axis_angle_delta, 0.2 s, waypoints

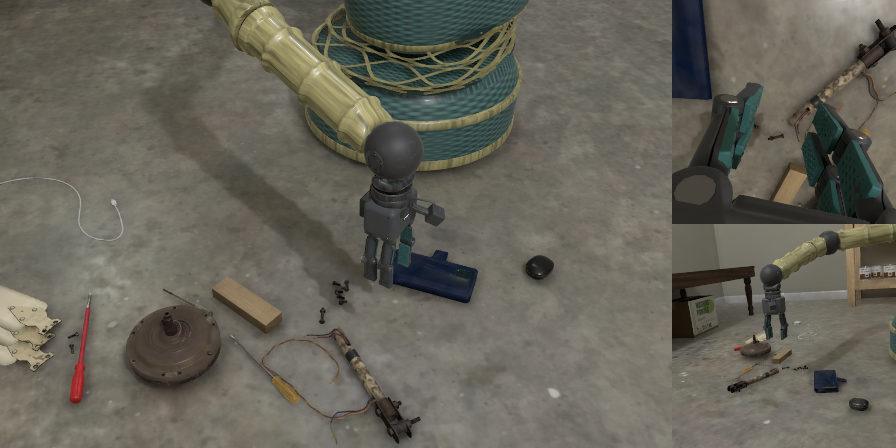R 695 376 199, 0 2 -100, 100 5 0, 49. Camera 1393 781 1002, -60 -44 -66, -59 80 0

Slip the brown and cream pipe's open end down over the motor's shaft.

position: 2.4 -0.2 -2.2; rotation: 0.03 -0.04 -1.00 9.0
